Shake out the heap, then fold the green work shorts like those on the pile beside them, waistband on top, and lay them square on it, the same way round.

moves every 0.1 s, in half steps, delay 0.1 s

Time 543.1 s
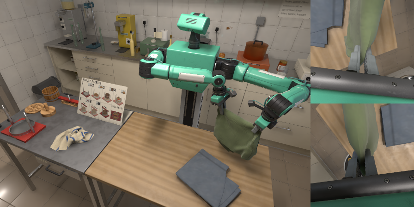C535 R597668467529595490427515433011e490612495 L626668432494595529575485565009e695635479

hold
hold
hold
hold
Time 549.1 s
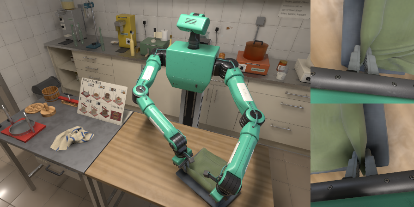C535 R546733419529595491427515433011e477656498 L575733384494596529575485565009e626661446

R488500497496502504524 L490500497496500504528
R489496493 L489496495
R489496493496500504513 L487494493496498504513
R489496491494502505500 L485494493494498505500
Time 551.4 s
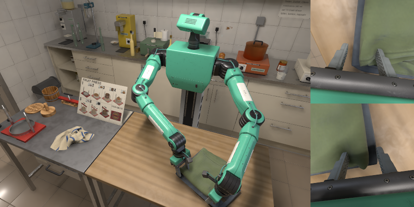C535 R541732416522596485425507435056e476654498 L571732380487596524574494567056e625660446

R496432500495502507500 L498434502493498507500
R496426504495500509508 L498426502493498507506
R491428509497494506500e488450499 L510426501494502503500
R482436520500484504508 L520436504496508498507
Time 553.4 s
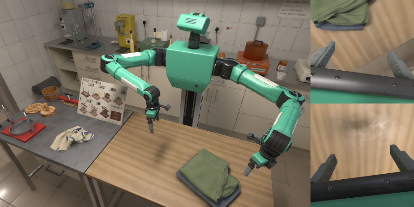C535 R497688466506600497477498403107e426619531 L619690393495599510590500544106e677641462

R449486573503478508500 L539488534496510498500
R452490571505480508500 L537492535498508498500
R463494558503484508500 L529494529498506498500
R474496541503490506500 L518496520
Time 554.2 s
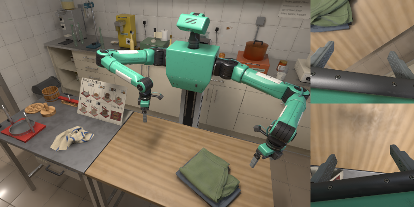C535 R486686483500600500494500400107e417618544 L628689400497600508593500537109e687640470

hold
hold
hold
hold
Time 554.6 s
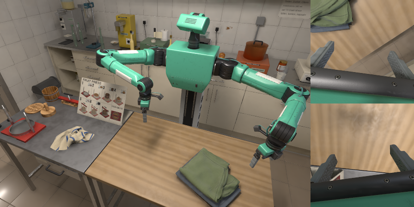C535 R486686483500600500494500400107e417618544 L628689400497600508593500537109e687640470

hold
hold
hold
hold
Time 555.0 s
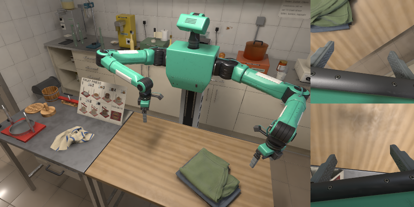C535 R486686483500600500494500400107e417618544 L628689400497600508593500537109e687640470

hold
hold
hold
hold
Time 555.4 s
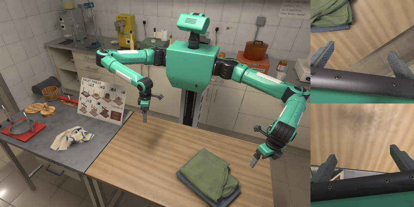C535 R486686483500600500494500400107e417618544 L628689400497600508593500537109e687640470

done
